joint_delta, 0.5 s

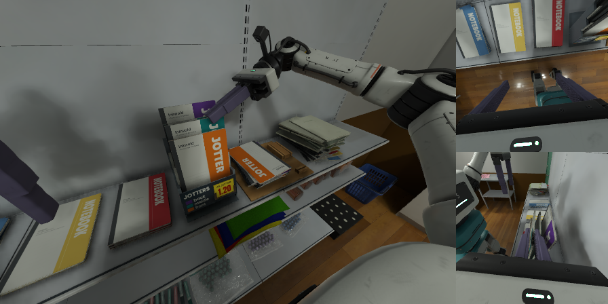R joints 112 58 -100 80 -22 79 -62, 487 -175 262, -5 88 -47, 99 -2 -13, 13. L joints 149 39 -109 107 -43 98 -117, 334 166 263, 0 0 -100, 0 -100 0, 128. Torso joints 392. Base. Head -28 36. Camera 147 -41 416, 71 -38 -59, -47 -88 0

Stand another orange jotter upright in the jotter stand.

R544522497499483511592500 L500500500500500500501500 B500500500 E500500
